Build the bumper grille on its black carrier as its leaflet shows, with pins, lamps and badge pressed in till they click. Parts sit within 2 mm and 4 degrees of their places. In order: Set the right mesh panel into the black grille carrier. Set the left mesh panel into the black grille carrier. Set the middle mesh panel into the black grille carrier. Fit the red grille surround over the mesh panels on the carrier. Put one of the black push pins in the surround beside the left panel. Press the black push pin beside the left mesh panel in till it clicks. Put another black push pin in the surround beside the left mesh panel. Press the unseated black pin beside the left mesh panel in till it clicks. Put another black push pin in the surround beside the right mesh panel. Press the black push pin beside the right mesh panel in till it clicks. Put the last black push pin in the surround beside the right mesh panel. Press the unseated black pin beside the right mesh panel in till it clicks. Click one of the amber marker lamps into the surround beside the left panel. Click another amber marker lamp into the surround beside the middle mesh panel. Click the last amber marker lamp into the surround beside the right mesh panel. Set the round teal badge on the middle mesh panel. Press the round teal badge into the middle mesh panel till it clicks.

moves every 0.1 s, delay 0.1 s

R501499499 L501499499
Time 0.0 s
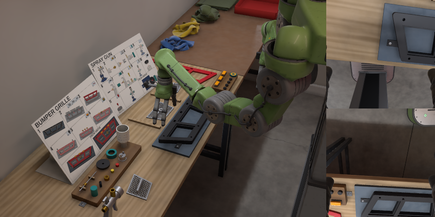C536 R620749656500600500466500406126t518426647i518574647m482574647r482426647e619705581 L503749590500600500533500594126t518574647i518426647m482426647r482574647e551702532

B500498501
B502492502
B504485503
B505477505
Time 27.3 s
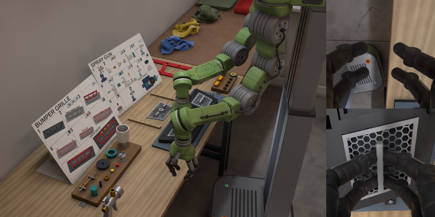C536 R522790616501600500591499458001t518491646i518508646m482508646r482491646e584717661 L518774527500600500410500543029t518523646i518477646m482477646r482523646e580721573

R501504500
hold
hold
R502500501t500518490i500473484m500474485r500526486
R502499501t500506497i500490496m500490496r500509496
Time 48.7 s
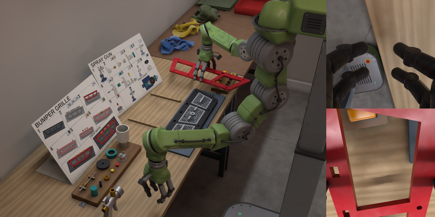C536 R558781723500600500449500414126t518422644i518577645m482577645r482422644e603713660 L495774499500600500424500565029t518523646i518477646m482477646r482523646e566722527

R490496461499476500500t500526507r500550507
R490497461499476499500
R490497462500477500500
R490498461500477500500
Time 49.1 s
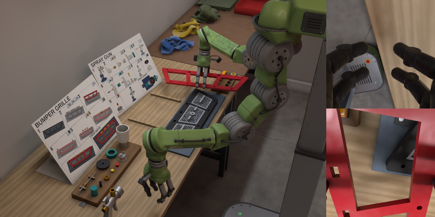C536 R553779706500600500482500402126t518421644i518577645m482577645r482422644e605716649 L495774499500600500424500565029t518523646i518477646m482477646r482523646e566722527

R491498462499477500500
R491498462499476500500
R491498462499476500500
R490499462500477500500
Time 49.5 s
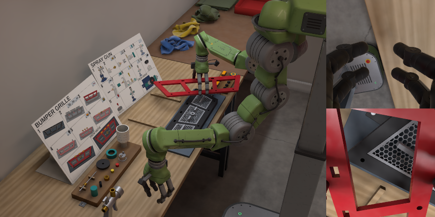C536 R549779690500600500518500402126t518421644i518577645m482577645r482422644e608717640 L495774499500600500424500565029t518523646i518477646m482477646r482523646e566722527

R490499462500477500500
R491499462499477500500
R491499462499477500500
R491500463500477500500
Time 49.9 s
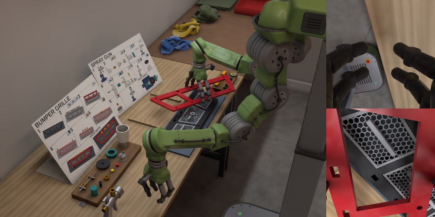C536 R544779673501600500552500414126t518421644i518577645m482577645r482422644e611718634 L495774499500600500424500565029t518523646i518477646m482477646r482523646e566722527

R491500463500477500500
R491501463499477500500
R491501464499478500500
R493503470499481500500
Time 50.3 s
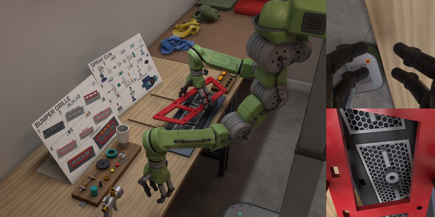C536 R540780656501600501579500438126t518421644i518577645m482577645r482422644e612718630 L495774499500600500424500565029t518523646i518477646m482477646r482523646e566722527

R495506477499486501500
R497511487499492501500
R500513496
R501508500
